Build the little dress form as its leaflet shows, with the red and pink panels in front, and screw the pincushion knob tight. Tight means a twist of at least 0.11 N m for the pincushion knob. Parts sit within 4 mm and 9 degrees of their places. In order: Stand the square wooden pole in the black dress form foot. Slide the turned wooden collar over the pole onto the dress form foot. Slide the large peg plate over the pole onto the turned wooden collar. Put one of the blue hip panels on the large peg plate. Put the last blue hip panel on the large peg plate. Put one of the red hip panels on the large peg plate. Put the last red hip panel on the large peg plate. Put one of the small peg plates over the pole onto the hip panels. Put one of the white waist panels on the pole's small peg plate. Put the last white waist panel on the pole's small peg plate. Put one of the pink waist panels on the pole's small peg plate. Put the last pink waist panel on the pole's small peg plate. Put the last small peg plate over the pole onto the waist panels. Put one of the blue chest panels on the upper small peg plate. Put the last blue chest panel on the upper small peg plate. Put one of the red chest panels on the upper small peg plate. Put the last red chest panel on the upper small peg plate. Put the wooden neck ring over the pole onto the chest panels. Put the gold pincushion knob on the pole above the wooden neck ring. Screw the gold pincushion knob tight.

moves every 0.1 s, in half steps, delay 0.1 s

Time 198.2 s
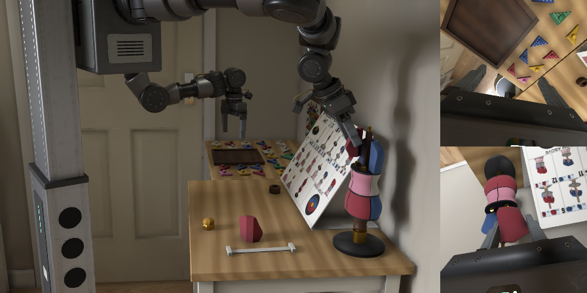C515 R586571531550587503493500600051e536485474 L515605685500600500553500415110e443565661

hold
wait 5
R507508494
R513516491503502499500
R512518492
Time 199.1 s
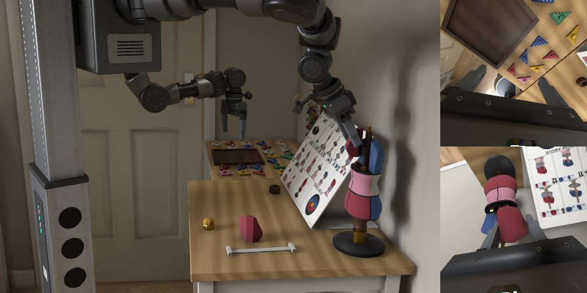C515 R586572530550587503493500600051e535486473 L515605685500600500553500415110e443565661

R503514497
R500510500
R499508502
R499510502
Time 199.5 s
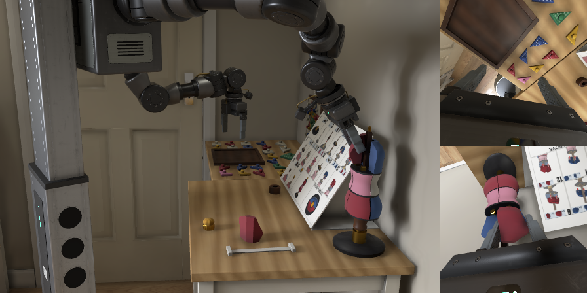C515 R588575529550586504494499600051e535487473 L515605685500600500553500415110e443565661

R498512499
R500512500
R500510500
hold
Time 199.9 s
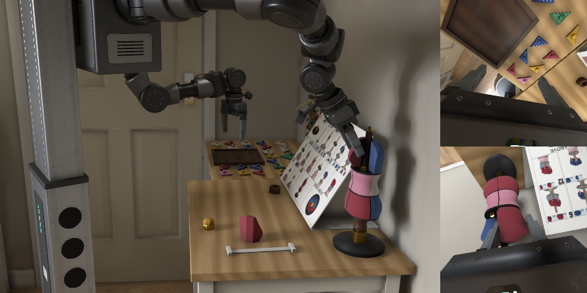C515 R588577529550586504494499600051e535488474 L515605685500600500553500415110e443565661

hold
R500502500
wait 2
R500502500500500500514
R500502500500500500510
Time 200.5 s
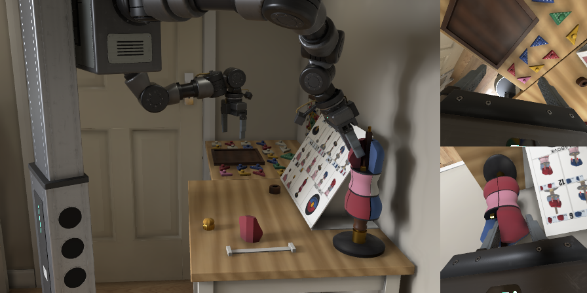C515 R587577530550586504494499600051e536488474 L515605685500600500553500415110e443565661

hold
hold
hold
hold
hold
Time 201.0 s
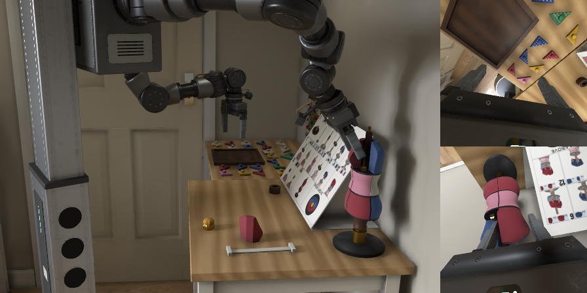C515 R587578529550586504494499600061e536488474 L515605685500600500553500415110e443565661

hold
R491484500500500500520
R478464499
R457438498497498501500e486480483
R437434498495498502500e487474490
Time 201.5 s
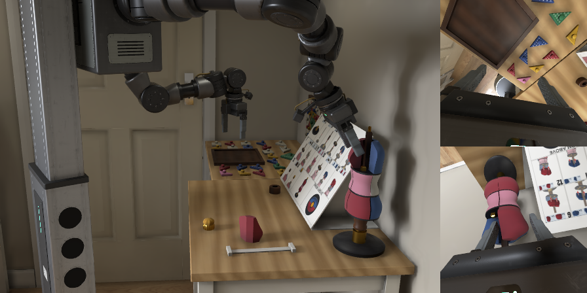C515 R586574529550586504494499600072e535487473 L516605685500600500553500415110e443565661

R421478504486494507500
R411538508477490512500
R408574513469488514500
R407582515469488514500
